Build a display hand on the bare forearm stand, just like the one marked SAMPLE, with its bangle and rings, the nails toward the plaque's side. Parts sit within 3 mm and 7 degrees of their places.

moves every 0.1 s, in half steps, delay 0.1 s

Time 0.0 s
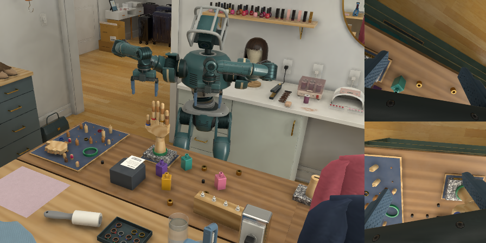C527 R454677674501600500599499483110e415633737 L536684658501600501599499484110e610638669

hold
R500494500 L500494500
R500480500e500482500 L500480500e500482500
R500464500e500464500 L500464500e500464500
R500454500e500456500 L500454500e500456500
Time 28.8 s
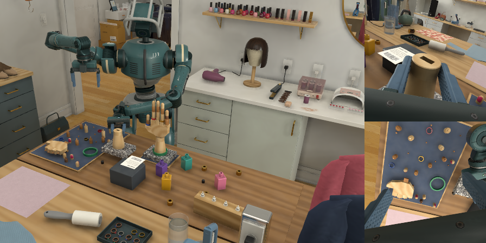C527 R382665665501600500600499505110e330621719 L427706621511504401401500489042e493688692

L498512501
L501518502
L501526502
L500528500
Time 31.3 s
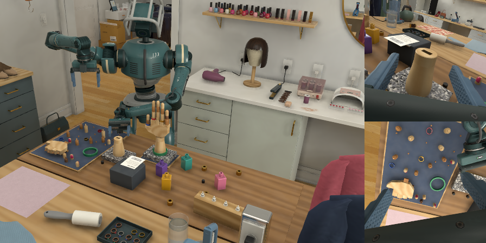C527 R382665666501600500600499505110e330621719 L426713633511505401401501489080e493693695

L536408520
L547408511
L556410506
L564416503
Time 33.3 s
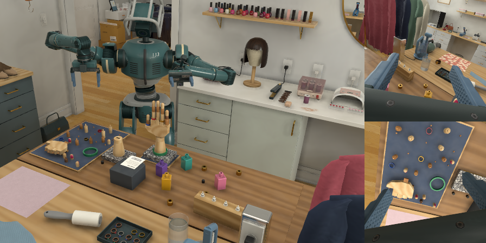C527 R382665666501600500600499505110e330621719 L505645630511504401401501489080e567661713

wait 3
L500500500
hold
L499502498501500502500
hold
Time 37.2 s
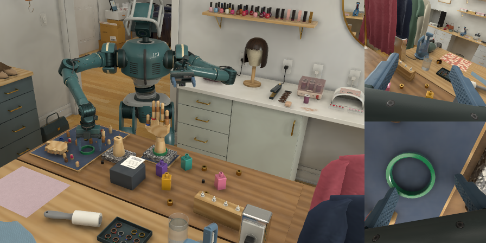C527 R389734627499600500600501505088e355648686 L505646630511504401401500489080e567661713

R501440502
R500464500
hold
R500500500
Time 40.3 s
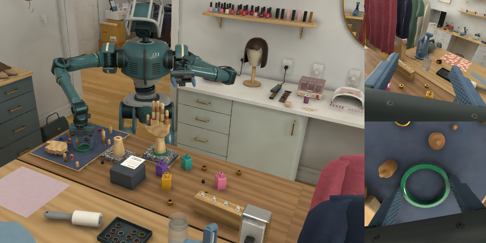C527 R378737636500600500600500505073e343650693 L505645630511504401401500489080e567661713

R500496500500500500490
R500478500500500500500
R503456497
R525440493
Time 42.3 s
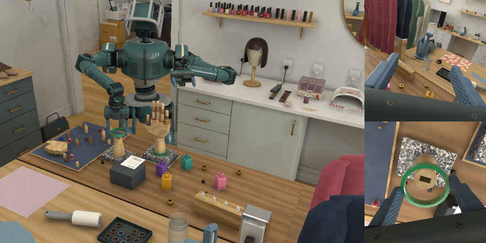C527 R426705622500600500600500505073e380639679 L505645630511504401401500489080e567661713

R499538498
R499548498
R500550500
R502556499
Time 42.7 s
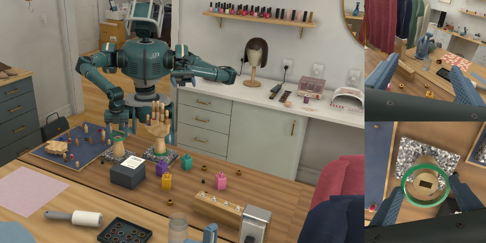C527 R426712621500600500600500505073e380642678 L505645630511504401401500489080e567661713

R500562500
R500566500
R500564500
R500552500e512522498
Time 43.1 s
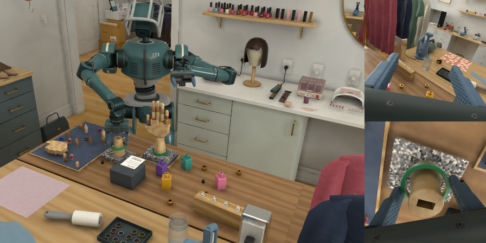C527 R426725621500600500600500505073e381650677 L505645630511504401401500489080e567661713

R500536500
R500518500
hold
hold
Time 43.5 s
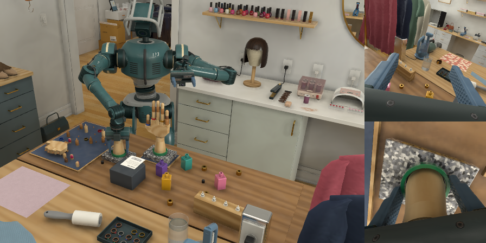C527 R426734621500600500600500506073e383653677 L505645630511504401401500489080e567661713

R500502500500500500535
hold
hold
hold
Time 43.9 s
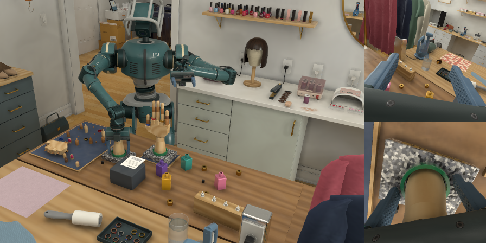C527 R426734621500600500600500506092e383654677 L505646630511504401401500489080e567661713

hold
hold
R499494498
R499472498
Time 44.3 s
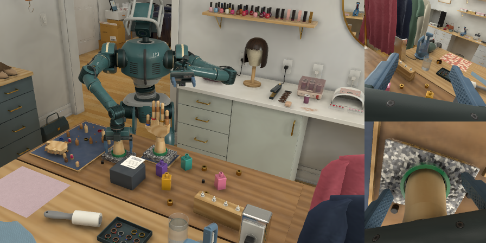C527 R426734621500600500600500506108e383654677 L505645630511504401401500489080e567661713

R500444500
R501418502
R497404503
R480406501500504500500
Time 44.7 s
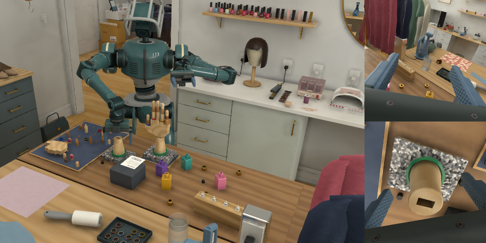C527 R426717621500600500600500505108e380645678 L505645630511504401401500489080e567661713

R459420500500510500500
R429448501500516500500
R406476501500518500500
R395492500501518502500e432488524
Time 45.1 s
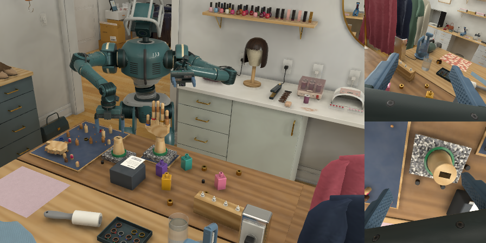C527 R412705622500600499600500495108e368638682 L505645630511504401401500489080e567661713

R393498501501520502500e435490527
R396504502500520500500e437496527
R393508501498520501500
R395508500498518501500
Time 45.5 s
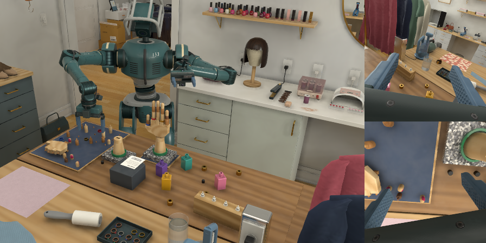C527 R388706623500600499598500480108e354637688 L505645630511504401401500489080e567661713

R395510500500518500500
R395514500500520500500
R395518500500520500500
R396520499500520500500
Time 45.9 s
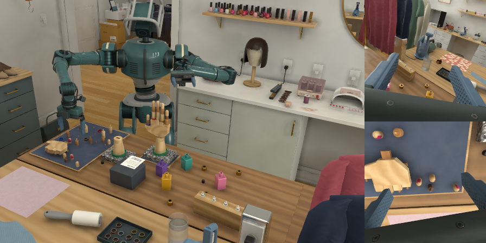C527 R368708623500600499595500468108e346639693 L505645630511504401401500489080e567661713

R400522501498520501500
R419528501498516501500e482512512
R440528499500512500500
R468516498
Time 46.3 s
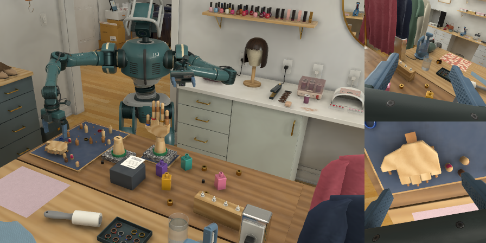C527 R348713624499600499590500456108e340643697 L505646630511504401401500489080e567661713

hold
hold
hold
hold
R500534500500500500493
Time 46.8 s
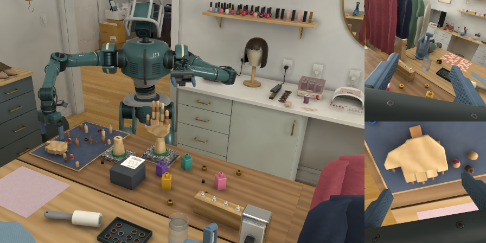C527 R346715624499600499589500454108e339644697 L505645630511504401401500489080e567661713

R502564499
R499574498
R499564498
R500546500
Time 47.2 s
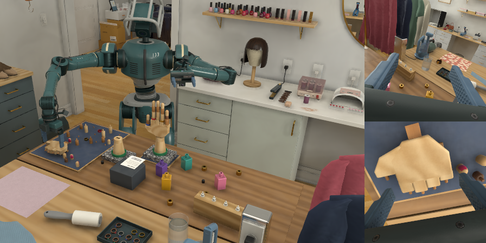C527 R346729623499600499589500454101e341651695 L505646630511504401401500489080e567661713

R502530499
R502514499
R500504500
hold
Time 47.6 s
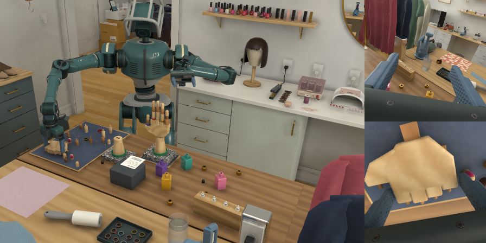C527 R346733623499600499589500454101e342653694 L505645630511504401401500489080e567661713

hold
R500500500500502500460
R500500500500502500460
R500500500500500500460
R500500500500500500490
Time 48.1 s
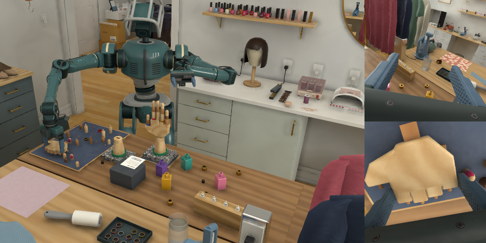C527 R346733623499600499589500454096e342653695 L505645630511504401401500489080e567661713

R500490500500500500490
R500470500500500500490
R502446506
R508428517
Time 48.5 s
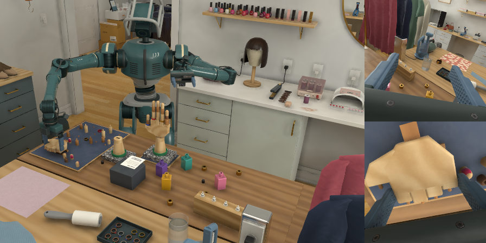C527 R346727624499600498589500454095e340650696 L505646630511504401401500489080e567661713

R514420527e474454529
R520420538e472452535
R523426548e469460541
R526432554e468470544
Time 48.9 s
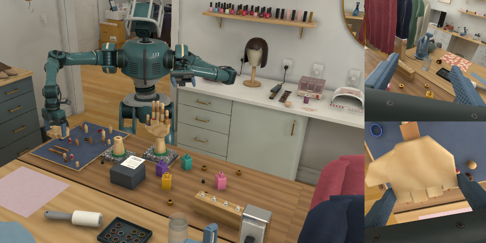C527 R350710631499600498589500454095e334640704 L505645630511504401401500489080e567661713

R526448551e473478540
R524474545
R515492531
hold
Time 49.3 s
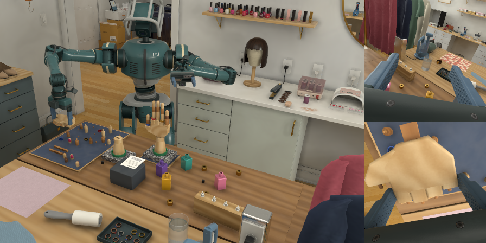C527 R355703641499600498589500454095e329637711 L505645630511504401401500489080e567661713

hold
hold
hold
hold
B501503494
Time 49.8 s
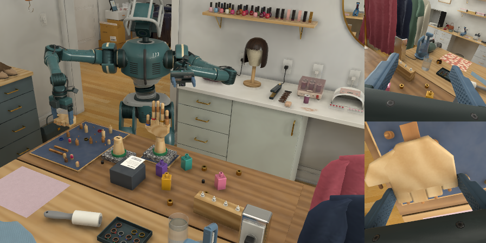C527 R355703641500600499589500454095e329637711 L505645630511504401401500489080e567661713

B501507484
B502512472
R501498502 B504517461
B505521451
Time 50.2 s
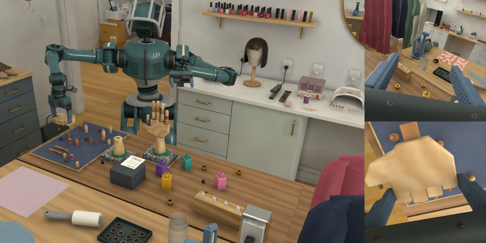C527 R352703645500600499586500450095e329637716 L502645627506504400400500494080e567661707

B506525443
B507528436
B508530430
B509532425
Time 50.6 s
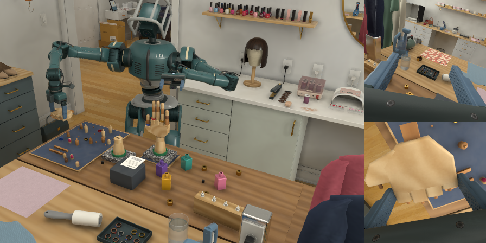C527 R342703663499600499575499434095e334637740 L485645617487504401401500513080e564661679

B509533422
B509533422
B509533424
B508532426
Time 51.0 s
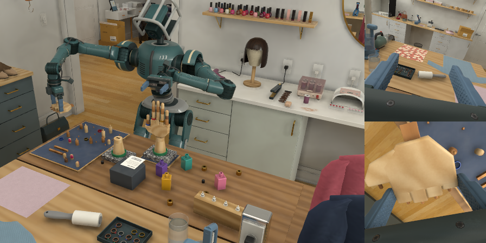C527 R334703687499600499557499418095e345637764 L462645608464504407407500536080e554661650

B507530431
B507527437
B506523445
B505520453
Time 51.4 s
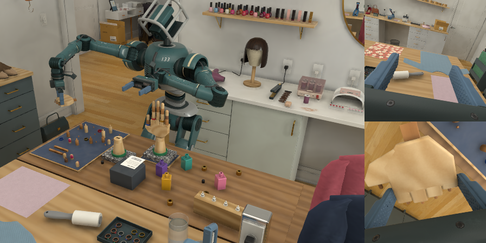C527 R333703708499600499540499408095e358637781 L442645605446504416416500554080e540661629

B504516463
B502511474
B501506486
hold
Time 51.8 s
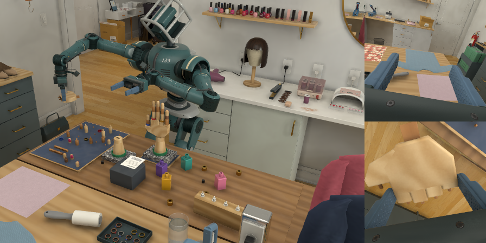C527 R333703719499600499530500405095e364637788 L432646606438504422422500562080e534661621

hold
hold
hold
R516484485493496503500 L501502492521510501500
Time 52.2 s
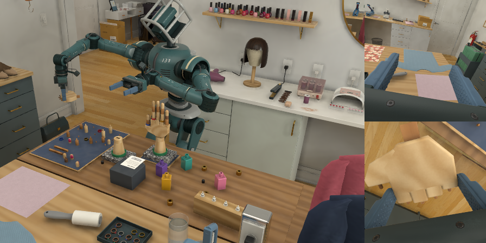C527 R333703719499600499530500405095e364637788 L431645606438504422422500563080e534661621

R532468466483490508500 L501506482541522503500
R550462447477486513500 L505516481549524504500
R561468435474486516500 L505534481552522501500
R566476429473484517500 L502544483554520500500
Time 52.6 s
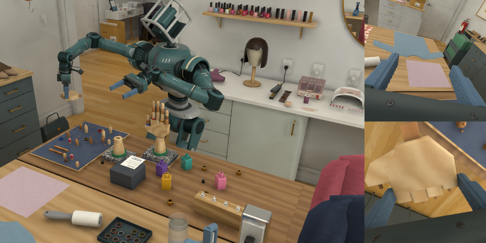C527 R341697711492599486538490408095e365636790 L432648602427525436431479570080e542658622

R567478428473484517500e502488496 L503548485554518497500
R569480429474484519500e502484486 L504546489553518496500
R569482429472484520500e500488477 L505546491553516493500
R567482428474484521500e498488468 L505546491554512490500
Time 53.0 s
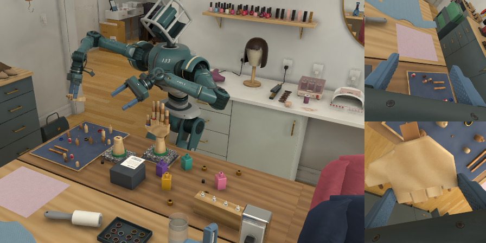C527 R354693697482593468549480415095e365634789 L432657599422545458439456566080e546658623

R569482429475486520500e499486457 L505546491555512489500
R569486429476486522500e500486449 L507546492556510486500
R569486429475486523500e501488440 L508544494553508483500
R570484428475486523500 L506544495552508481500
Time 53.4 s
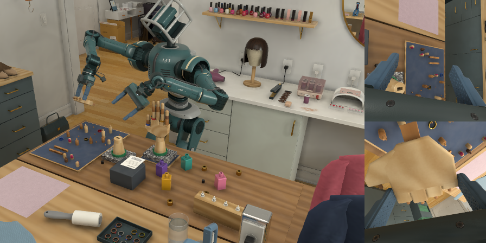C527 R368689680472581449561475425095e365631780 L434667597424564487439438549080e543659623

R572484429475488523500 L509544495552506479500
R570488431476490524500 L511544494551506474500
R569486429476490527500 L509542495548506474500
R569486429476490527500 L509542498547504472500
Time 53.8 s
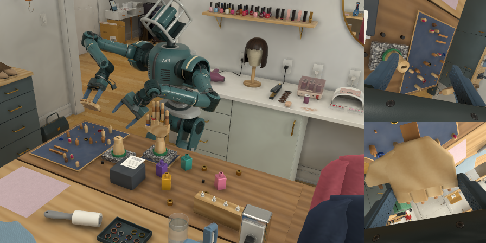C527 R384687665463564433573475436095e366630762 L436677595436575518430434527080e533660621

R570488431476490527500e533506401 L509538498543502470500
R570488431476490527500 L506524498525502480500
R571490432479492528500 L503508500
R571490432479494528500
